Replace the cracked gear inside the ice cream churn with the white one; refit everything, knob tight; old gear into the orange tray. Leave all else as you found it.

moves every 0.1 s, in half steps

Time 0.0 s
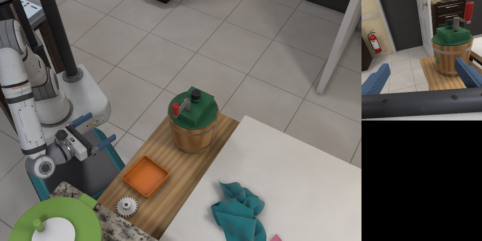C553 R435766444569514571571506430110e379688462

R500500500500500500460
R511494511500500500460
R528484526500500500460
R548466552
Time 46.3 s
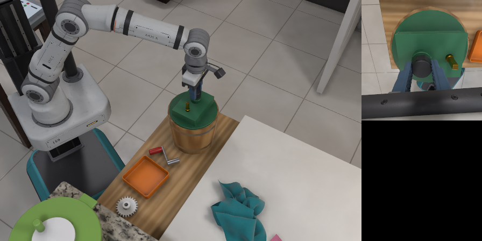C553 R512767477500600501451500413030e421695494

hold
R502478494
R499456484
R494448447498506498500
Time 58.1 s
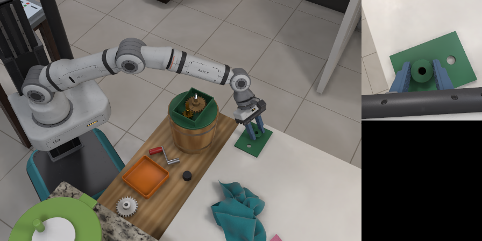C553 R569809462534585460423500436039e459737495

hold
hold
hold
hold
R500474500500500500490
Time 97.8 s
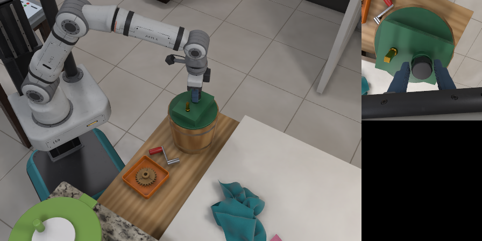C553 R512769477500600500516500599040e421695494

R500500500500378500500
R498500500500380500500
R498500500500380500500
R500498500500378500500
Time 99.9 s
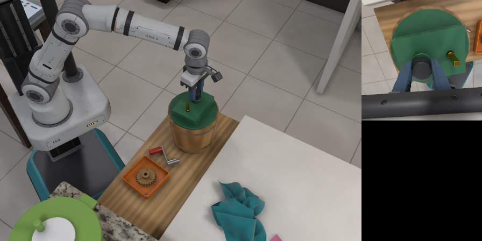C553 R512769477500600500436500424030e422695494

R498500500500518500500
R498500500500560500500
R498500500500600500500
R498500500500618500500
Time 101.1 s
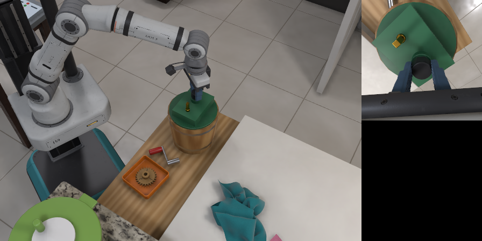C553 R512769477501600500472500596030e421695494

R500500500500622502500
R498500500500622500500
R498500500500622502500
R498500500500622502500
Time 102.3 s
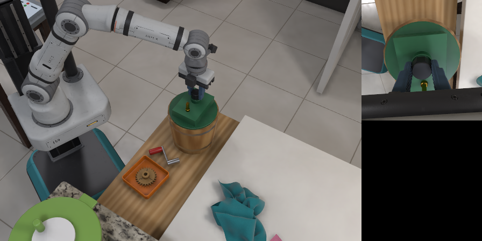C553 R512769477501600500577499436030e421695494

R498500500500620502500
R498500500500622500500
R498500500500604500500
R498500500500560502500
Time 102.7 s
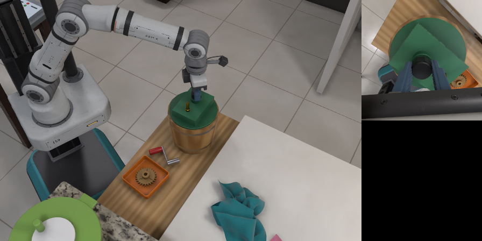C553 R512769477501600500512500401030e421695494

R498500500500522500500
hold
hold
R498500500502498500515
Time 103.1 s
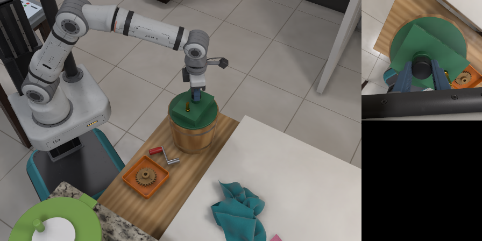C553 R512769477501600500508500400030e421695494

R498500500502498500510
hold
R500500500500500500500
R500500500500498500500
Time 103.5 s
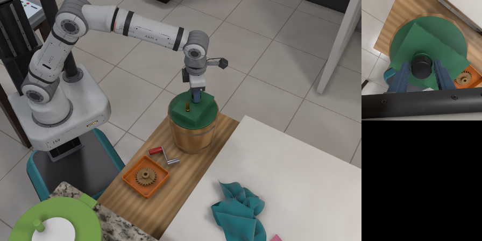C553 R512769477500600500509500400040e421695494

R500500500500462500500
R502500500500416500500
R500498500500386500500
R500498500500380500500
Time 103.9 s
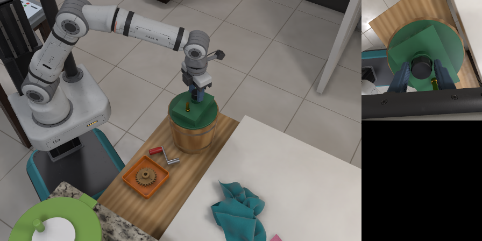C553 R512769477500600500562500421040e421695494

R500500500500380500500
R500500500500378500500
R500500500500378500500
R498500500500378500500
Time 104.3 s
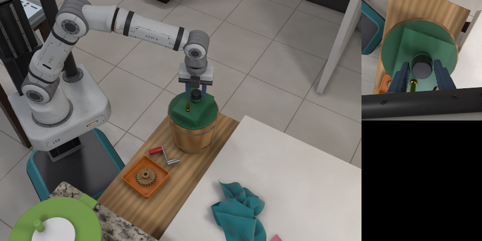C553 R512769477500600500600500494040e421695494

R500500500500380500500
R500500500500380500500
R500498500500378500500
R500500500500378500500
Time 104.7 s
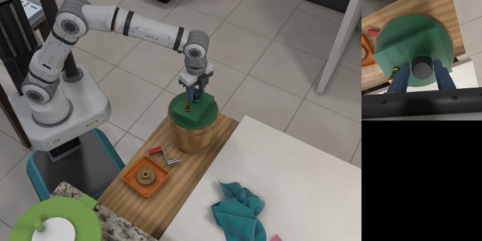C553 R512769477500600500571500571040e421695494

R500500500500378500500
R500500500500380500500
R500498500500380500500
R500498500500380500500
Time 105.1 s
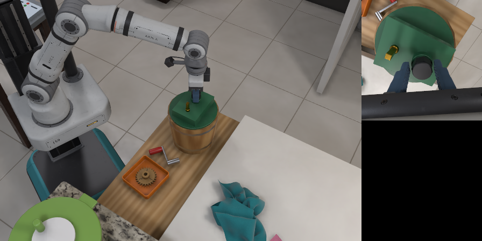C553 R512769477501600500494500600040e421695494

R500500500500378500500
R500500500500378500500
R500500500500378500500
R500500500500378500500
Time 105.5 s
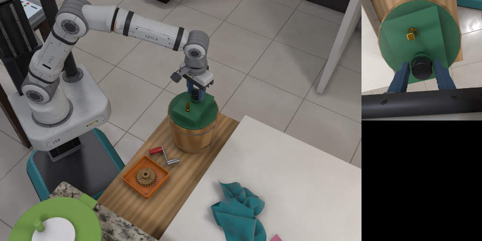C553 R512769477501600500421500562040e421695494

R500500500500380500500
R500500500500380500500
R500500502500378500500
R498500502500378500500
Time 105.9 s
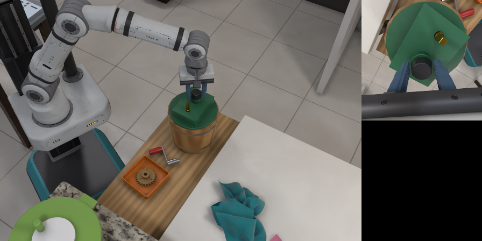C553 R512769477500600500400500493040e421695494

R498500500500378500500
R500498500500382500500
R500498500500418500500
R500500500500462500500
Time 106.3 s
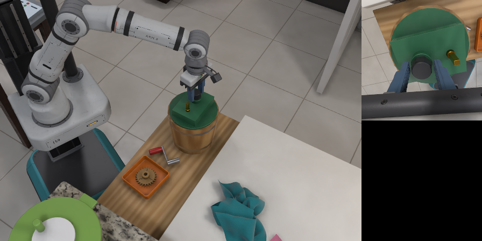C553 R512769477500600500435500424040e422695494

hold
hold
hold
R500498500500500500460
hold
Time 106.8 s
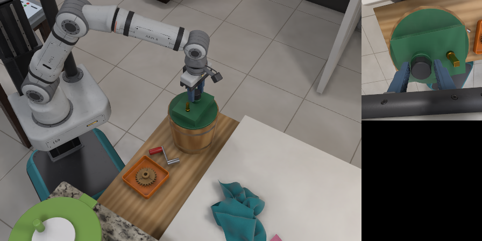C553 R512769477500600500436500423039e422695494

hold
hold
hold
hold
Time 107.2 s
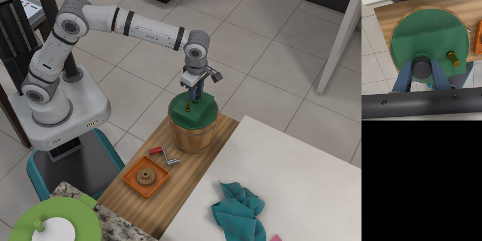C553 R512769477500600500436500423030e422695494

R498500500500518500500
R498500500500562500500
R498500500500600500500
R498500500500618500500
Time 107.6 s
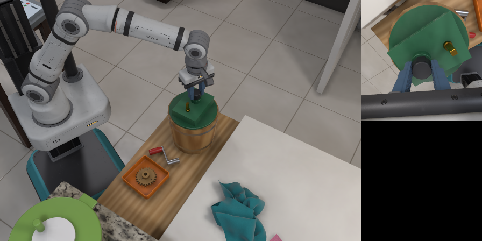C553 R512769477500600500408500461030e422695494

R498500500500622500500
R498500500500622500500
R498500500500622500500
R498500500500622500500
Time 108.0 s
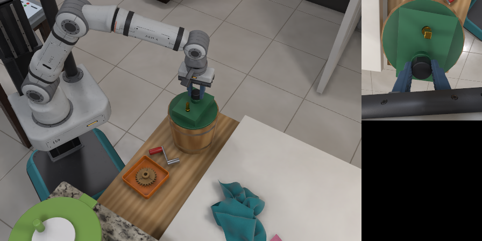C553 R512769477500600500410500543030e421695494

R498500500500622500500
R498500500500622502500
R500500500500622502500
R498500500498622502500
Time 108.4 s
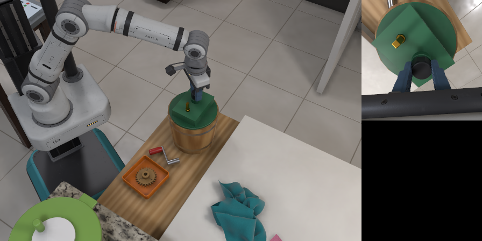C553 R512769477501600500473500596030e421695494

R500500500500620502500
R498500500500620502500
R498500500500622502500
R498500500500622502500
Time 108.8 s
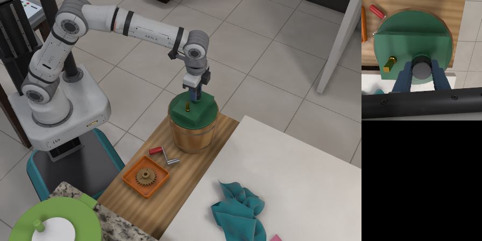C553 R512769477501600500554499584030e421695494

R498500500500622502500
R498500500500620502500
R498500500500622502500
R498500500500622502500
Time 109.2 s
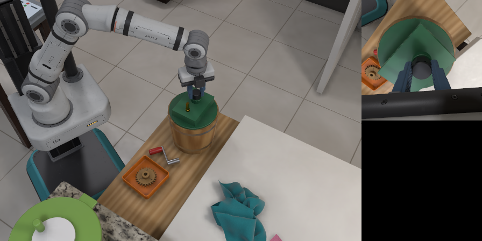C553 R512769477501600500599499516030e421695494

R498500500500622502500
R498500500500620502500
R498500500500622502500
R498500500500622500500
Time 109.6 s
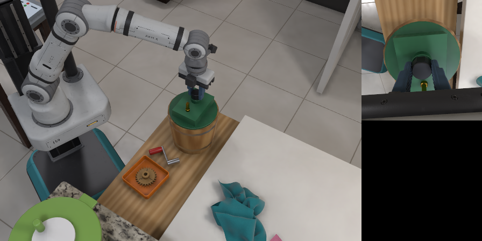C553 R512769477501600500577499436030e421695494

R498500500500622500500
R498500500500620500500
R498500500500604500500
R498500500500560500500
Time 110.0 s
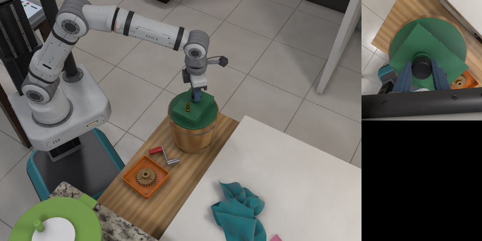C553 R512769477500600500512500401030e421695494

R498500500500522500500
hold
hold
R498500500500498500515
R498500500500498500510
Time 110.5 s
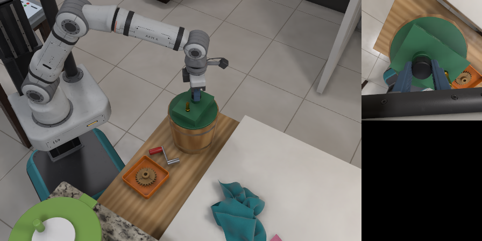C553 R512769477500600500508500400030e421695494

hold
hold
R500500500500496500500
R500500500502462500500
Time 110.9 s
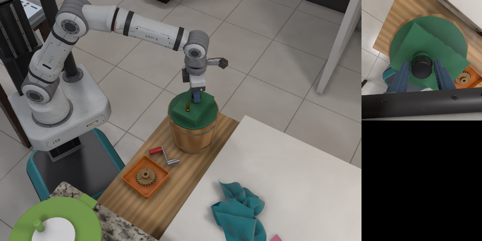C553 R512769477500600500511500401040e421695494

R500500500502418500500
R500500500500388500500
R500500500500380500500
R500498500500378500500
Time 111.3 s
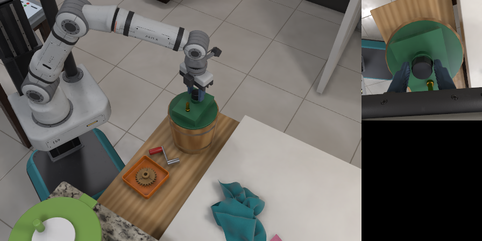C553 R512769477500600500577500436040e421695494

R500498500500378500500
R500500500500378500500
R500500500500378500500
R500500500502380500500
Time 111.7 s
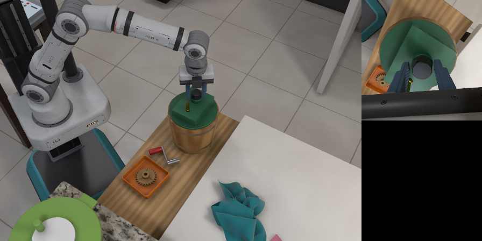C553 R512769477500600500599500515040e421695494

R500500500502380500500
R500500500500378500500
R500500500500378500500
R500498502500378500500
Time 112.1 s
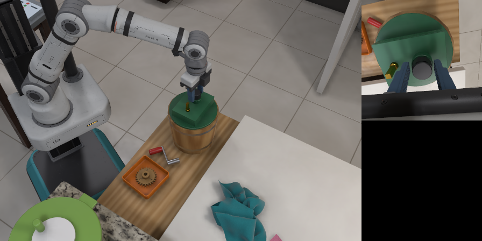C553 R512769477500600500554500584040e421695494

R500500500500380500500
R500500500500380500500
R500500500500378500500
R500498500500378500500
